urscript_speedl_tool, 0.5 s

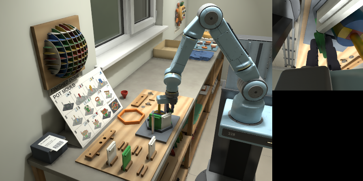R 173 672 1079, 1 100 0, -100 1 -8, 14. Base. Camera 784, -1 45 89, 100 2 0

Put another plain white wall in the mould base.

speedl(in_tool([0.006, 0.003, -0.077, 0.00, 0.00, 0.01]), a=5)
rq_move(153)
set_base([0.000, 0.000, 0.000])
